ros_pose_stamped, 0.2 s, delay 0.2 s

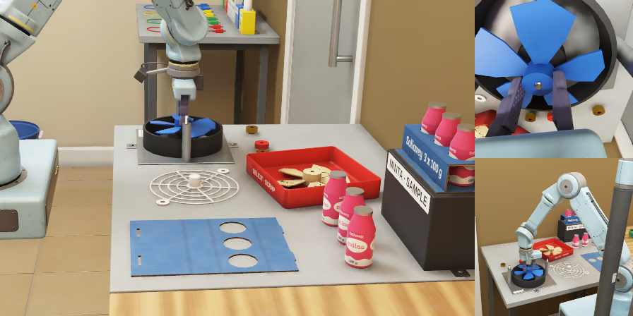R 447 270 68, -1 0 -100, 0 100 0, 34. Base. Camera 319 -1387 572, 14 93 -34, 99 -14 4
pose: {position: {x: 0.4471, y: 0.2696, z: 0.0675}, orientation: {x: -0.001, y: -1.000, z: -0.002, w: 0.004}}
gripper: {position: 0.0343}
base: {forward: 0.0000, left: 0.0000, turn_left: 0.000}

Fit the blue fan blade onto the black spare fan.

pose: {position: {x: 0.4468, y: 0.2705, z: 0.0580}, orientation: {x: -0.001, y: -1.000, z: -0.002, w: 0.004}}
gripper: {position: 0.0247}
base: {forward: 0.0000, left: -0.0001, turn_left: 0.000}
